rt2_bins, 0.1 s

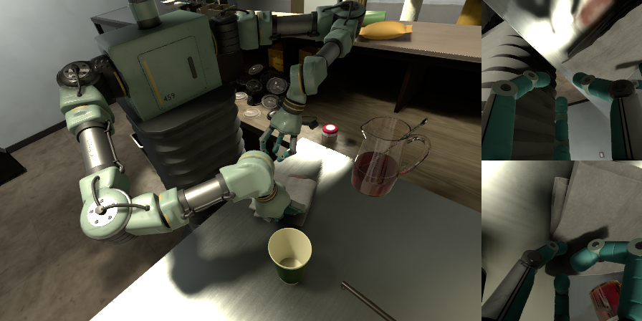R 466 36 936, -5 30 -95, -17 94 30, 10, tips 0 0 147, 17 10 109, -17 10 108. L 325 147 1003, -13 -39 -91, 98 5 -17, 34, tips 0 25 146, 22 -13 146, -21 -13 147. Camera 769 -218 1519, -65 35 -68, 59 79 -15

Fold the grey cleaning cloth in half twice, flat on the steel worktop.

0 128 128 128 128 128 128 234 128 128 128 128 128 128 128 128 128 128 128 128 128 128 128 193 128 128 128 128 128 128 128 128 128
